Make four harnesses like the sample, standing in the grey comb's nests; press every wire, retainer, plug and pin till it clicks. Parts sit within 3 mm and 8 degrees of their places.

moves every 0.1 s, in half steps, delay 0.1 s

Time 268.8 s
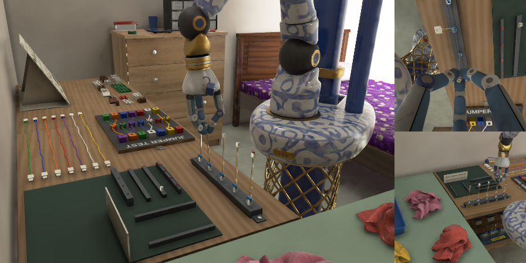C520 R507571459512599496405512528000t500491647i507502647m494503646e553454487

hold
hold
R496492501
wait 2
R494490501
R495488503
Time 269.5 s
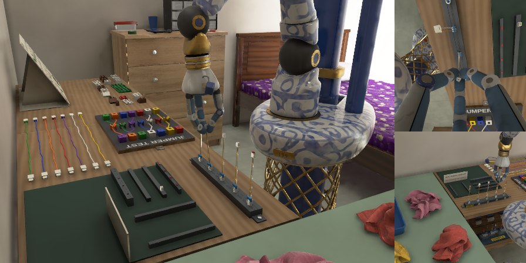C520 R507571459512599496405512528001t500490647i507503647m493503646e553453487

R495488503
Rm506497496
hold
hold
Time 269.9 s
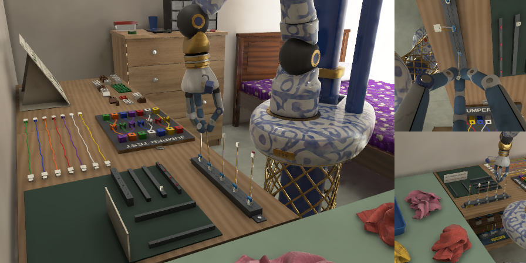C520 R507570459512599496405512528002t500488648i507503647m494503646e553453488

hold
R494490499t500515492i491492493m509496495
R492486500t500517491i488490491m512494493
hold
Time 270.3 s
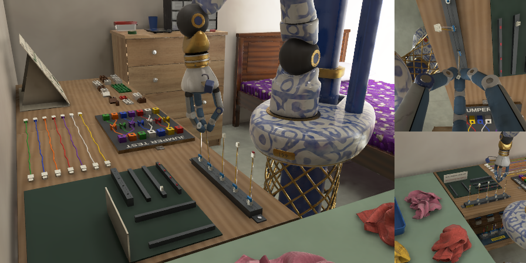C520 R506570459512599496405512528002t500487648i507503647m494502645e553453488

R494492499i492490493m509494494
Ri494490494
Ri489493493
Ri489493492m509494494
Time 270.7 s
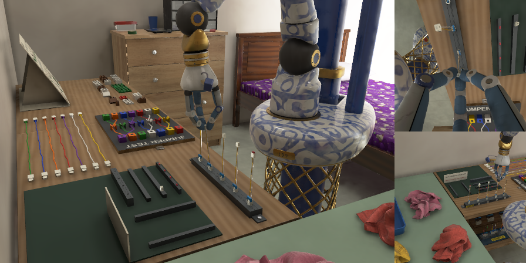C520 R506569459512599496405513528000t500487648i504503646m496502645e553453488

Ri488492492m510494493
Ri489492492
hold
R496494499500500502500
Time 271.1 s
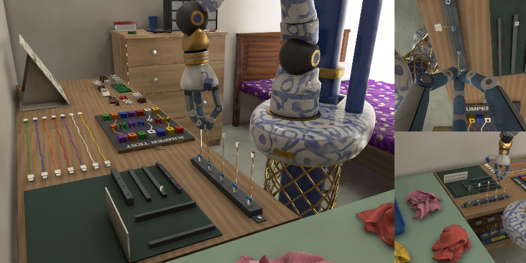C520 R506569459512599496405513528000t500487648i502504645m495501645e553453488

R505496495502500508500i492492493
R517496492505500513500
R522496491506500515500
R522496489506500515500t500510495i495493496m509499496
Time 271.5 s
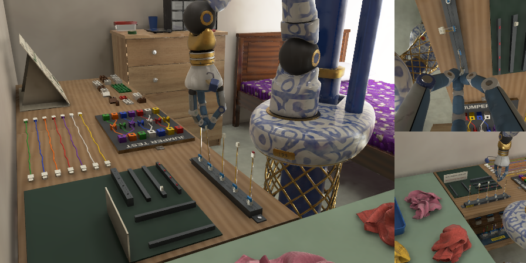C520 R508568458506600499404506528000t500492646i500505644m495498644e556452489

R515500492502500510500t500501499i502498500m502502500
Rt500495501i508501502m497506502
Rt500491500i512503501m492508501
Rt500494500i510502501m493508501
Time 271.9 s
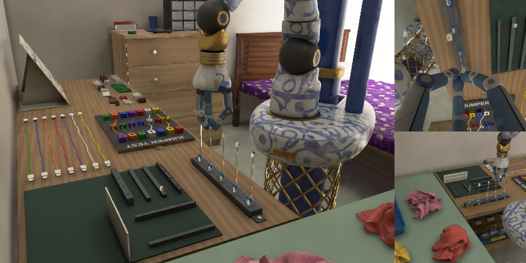C520 R510568457500600500404500528003t500489647i505507646m492501646e560451491

hold
Ri504500501
Ri502500500
hold
Ri501500500
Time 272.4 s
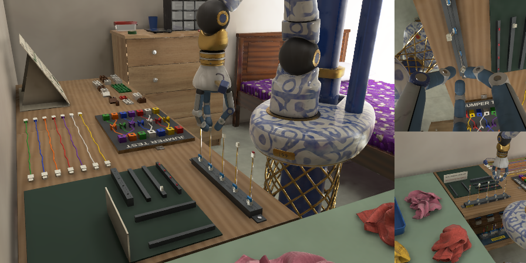C520 R510568457500600500404500528017t500483647i514508646m486508647e560451491

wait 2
R495482497502500500500t500503499i498499499m503499499
R486472493504498501500t500506497i494496497m507496497
R467492473507494503500t500502499i498499499m502499499
R448522453511490504500t500499501i501500501m499501501
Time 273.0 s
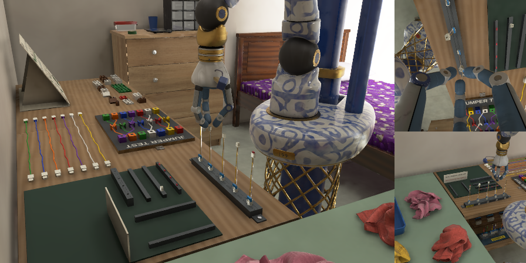C520 R509565457500600502404499528013t500486646i512507646m488507646e560451491

R435542439514488505500
R435550439514486507500
R437558443514486507500
R440566446512488506500
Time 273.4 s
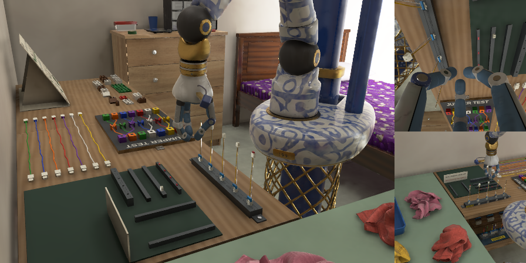C520 R497572446497599511402495519014t500485647i513507646m487507647e549458476

R443570448512490506500
R448570453510490506500
R461564464507492504500
R475554479503494503500
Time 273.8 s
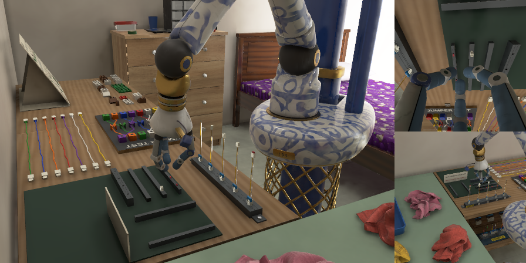C520 R484586435493598520401491511014t500485647i513507646m487508647e539472459

R488532491
R498512499
hold
R500498500
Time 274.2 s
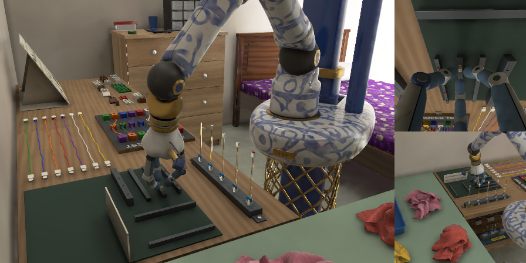C520 R481594432491597521401489508014t500485647i513507646m487508647e535478454

R500500500
R500510500500498502500
R499518502500496502500
R499514502
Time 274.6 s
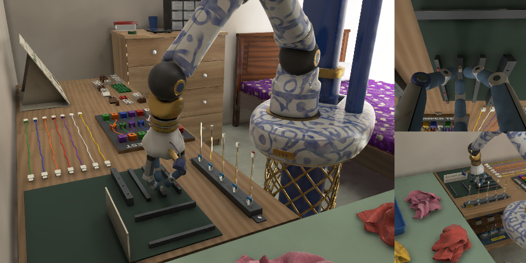C520 R481594432491597521401489508014t500485647i513507646m487508647e535478454

hold
hold
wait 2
R502498500
R502500500
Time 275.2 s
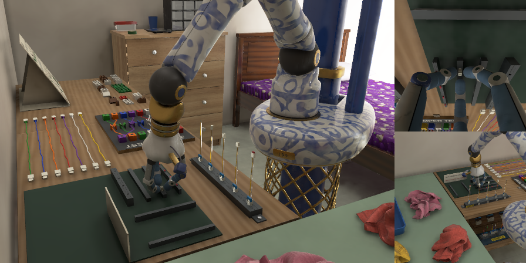C520 R481596433490597521401488507014t500485647i513507646m487508647e535479453

R500502500
hold
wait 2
Rt500506500i496498500m504497500
hold
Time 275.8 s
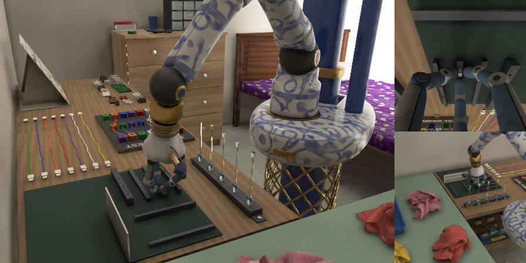C520 R481596432490597521401488507014t500485647i513507646m487508647e535479453

Rt500506500i496498500m505497500
Rt500506500i495498500m505497500
Rt500501500i500500499m505497500
Rt500503499i498498499m502499499
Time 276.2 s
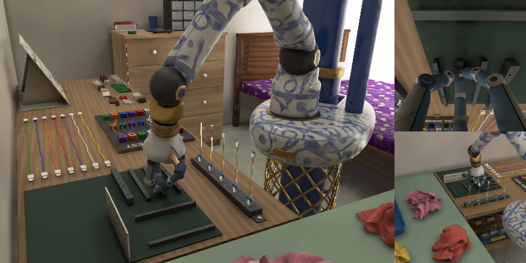C520 R481596432490597521401488507005t500491648i510506647m492504647e535479453

R500502500t500506496i494495496m505498496
Rt500506497m503498497
Rm503498498
Rm502499499
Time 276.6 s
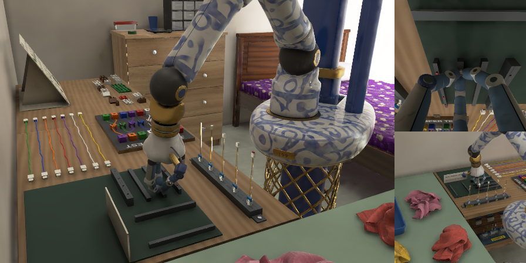C520 R481596432490597521401488507001t500492647i509507647m495503645e535479453

hold
hold
R500496500
R500492500
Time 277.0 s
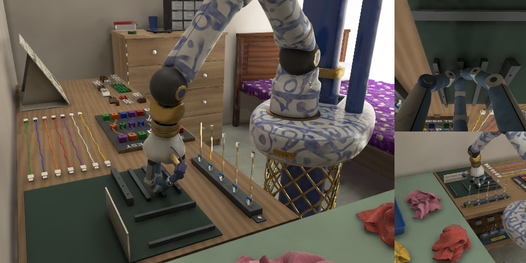C520 R481596432490597521401488507001t500492647i509507647m495503645e535479453

R500488500
R500486500
R500488500i495494497
hold
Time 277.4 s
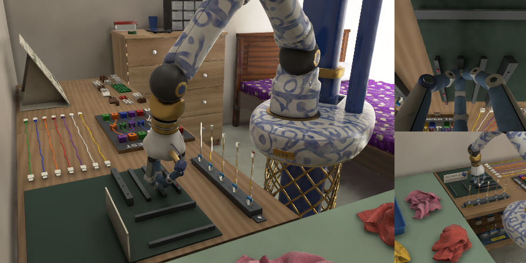C520 R481594432490597521401488507001t500492647i509507647m495503645e536478454

hold
Rm501500500
hold
R504486509
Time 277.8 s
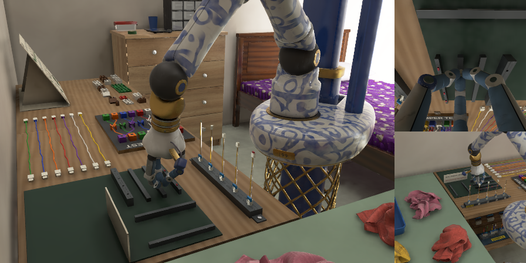C520 R481594432490597521401488507001t500492647i509506647m495503645e536478454

R510464526498500499500
R517446547495502497500
R525442564493504496500
R529442573493502496500
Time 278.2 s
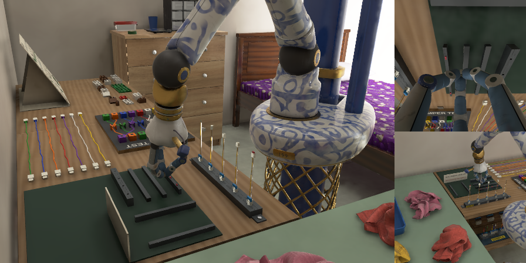C520 R483587438491598519401489507001t500492647i509506647m495503646e538471460

R530442575493502496500t500506497i494493496m502499499
R530440577493502496500
R530442577493504496500
R532444575493504496500
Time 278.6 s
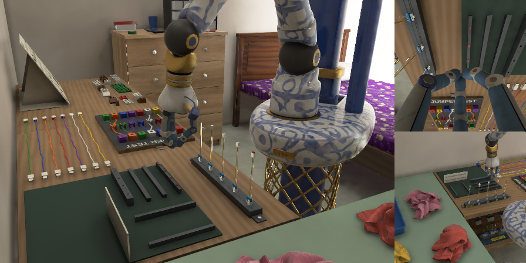C520 R490575453493599513401492509001t500492647i509506647m495503646e546459476

R533448570495502495500
R536464559495502497500
R541488542
R534504521500500498500
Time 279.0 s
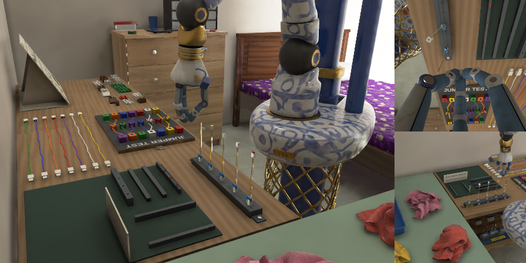C520 R497565467495600507401494511001t500492647i509506647m495503646e557452491

hold
hold
R500500500
hold
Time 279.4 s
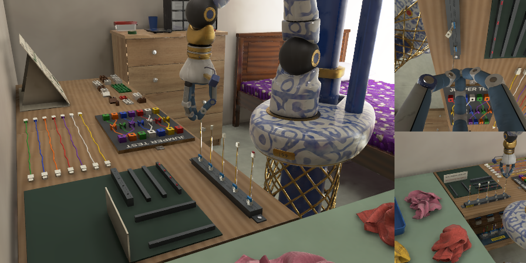C520 R501566470496600507401495511001t500492647i509506647m495503646e559451493

R504500501502500500500
R511500502505502503500
R515500505507502504500
R518500506507502504500
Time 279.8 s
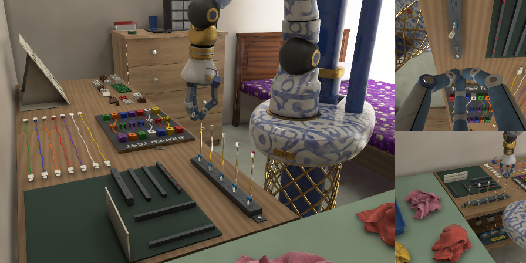C520 R503566470495599509401494512001t500492647i509506647m495503646e560451494

R513500503
R506500501502500501500
R500502502
R500506500
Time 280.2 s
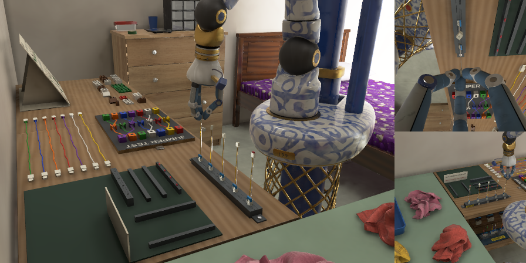C520 R505566471493599512401492512001t500492647i509506647m495503646e562450494

R500508500
hold
hold
hold
R500500500
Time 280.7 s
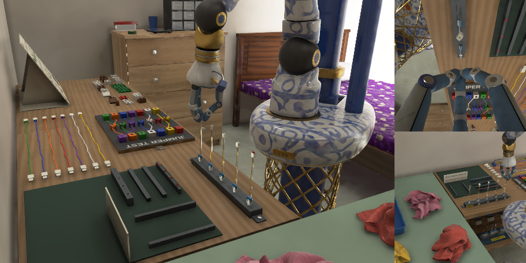C520 R505567471493599512401492512001t500492647i509506647m495503646e561451494

hold
R500502500
R500504500
hold
hold
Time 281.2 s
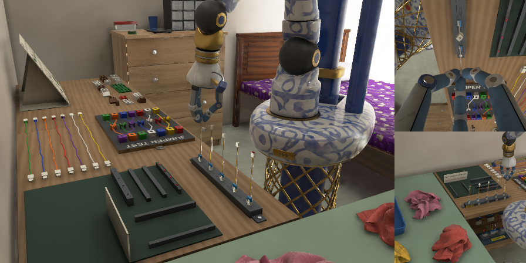C520 R505568471493599512401492512001t500492647i509506647m495503646e561451493

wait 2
R498502500
hold
Ri493494496m501499499
hold
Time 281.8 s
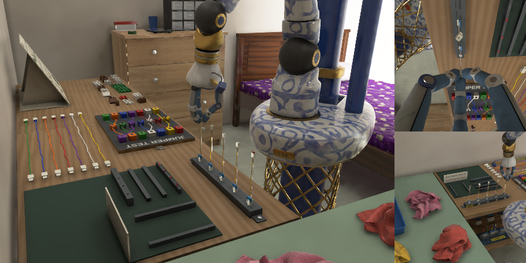C520 R505568471493599512401492512001t500492647i509506647m495503646e560451493

hold
R502502500504500501500
R502502500509500504500
hold
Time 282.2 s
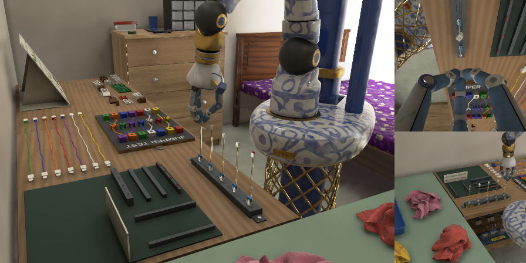C520 R505568471492599514401491512001t500492647i509507647m494503646e560451493

hold
hold
R500502498504500501500
R500504498
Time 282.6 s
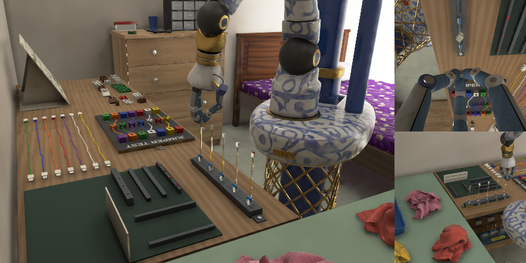C520 R505568471491598517401489512001t500492647i509507647m494503646e560451492

R500504498504500501500
R500502500
hold
hold
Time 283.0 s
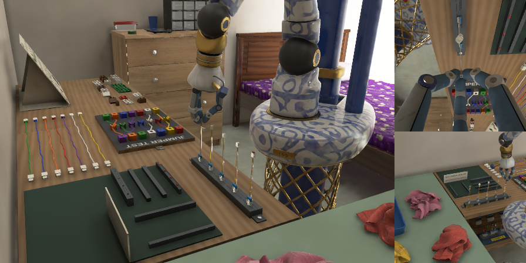C520 R505568471491598519401488511001t500492647i509507647m494503646e560451491

hold
R500500500t500504498i496495497
Rt500501499i499498499m501500500
Rt500499500i501500500m499500500
Rt500499500i501501500m499501500
Rt500498500i501501500m498501500
Rt500497500i502501500m497502500
Rt500493500i505502500m495503500
Rt500495500i504501500m495503501
Ri502499500m496502501
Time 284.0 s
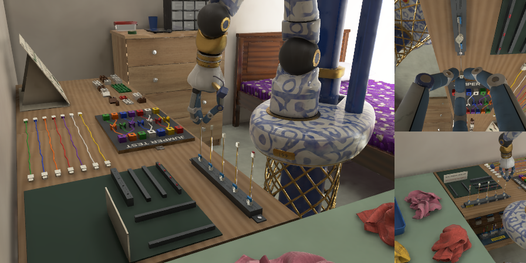C520 R505568471491598519401488511009t500488647i511509647m491505646e560451491

hold
Rm498501500
hold
hold
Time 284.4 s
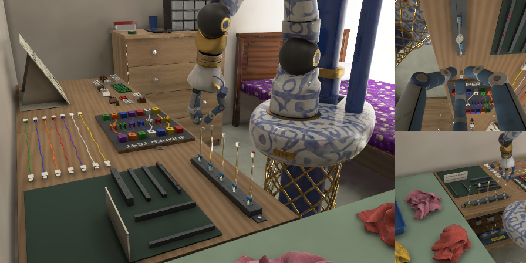C520 R505568471491598519401488511014t500485647i514508647m488507647e560451491

hold
hold
hold
hold
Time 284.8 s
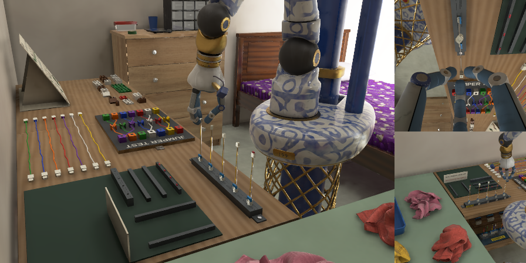C520 R505568471491598519401488511015t500485647i514508647m487508646e560451491

hold
hold
hold
hold
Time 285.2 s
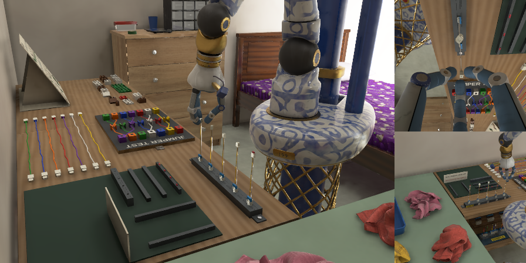C520 R505568471491598519401488511015t500485647i514508647m487508646e560451491

hold
hold
hold
R498480500498508500500t500495500i504502500m496502500
R494464499496520501500t500491500i508504500m492504500
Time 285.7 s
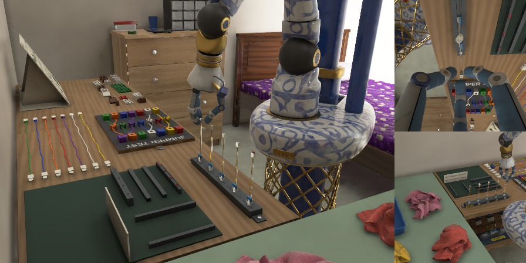C520 R505568471491598519401488512015t500485647i514508647m487508646e560451491

R489466496495534503500i507504500
R485478495495546503500
R485484495494552501500
R483484496494552501500
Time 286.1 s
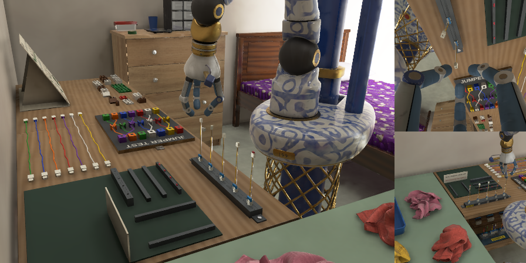C520 R503562470494598517408487538032t500476647i521512647m479511646e561451493

R483484496492552502500
R485486495492552502500
R485486497494546501500
R487488497495538503500
